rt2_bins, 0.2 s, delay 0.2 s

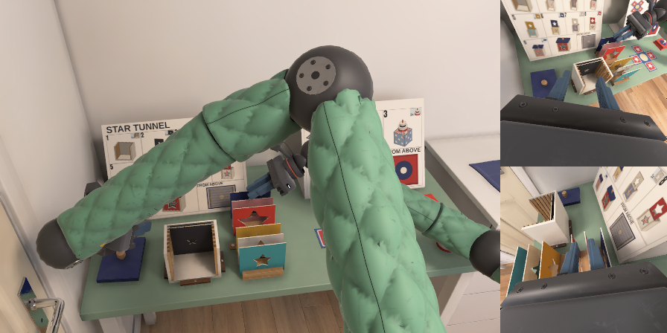R 924 227 946, 8 84 -54, 100 -9 0, 18. L 747 535 1068, 67 -48 -56, -58 -81 0, 48. Base. Camera 69 445 1719, 77 -19 -61, -24 -97 0

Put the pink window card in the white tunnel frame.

0 128 128 127 128 128 128 212 128 129 128 128 128 128 144 128 128 128
